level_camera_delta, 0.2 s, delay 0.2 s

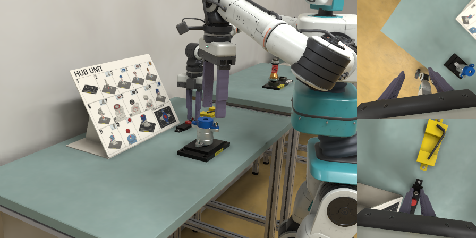R 68 501 1568, 0 100 -1, 92 0 -40, 22. L 93 293 992, 0 100 0, -27 0 96, 80. Base. Camera 531, 1 31 95, 100 -2 0

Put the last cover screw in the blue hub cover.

R500500500500500500478 L500500500 B500500500
